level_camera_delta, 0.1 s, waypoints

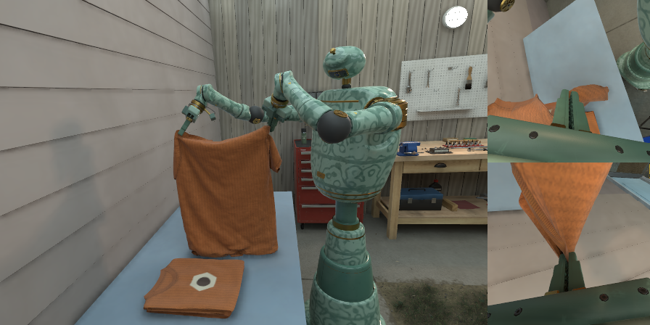R -288 141 1127, -56 77 -31, 22 -22 -95, 2. L 104 142 1072, -23 82 52, 67 52 -53, 3. Base. Camera 723, -2 25 97, 100 7 0

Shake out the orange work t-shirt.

R486552553502502503498 L484553553501500500497 B500500500
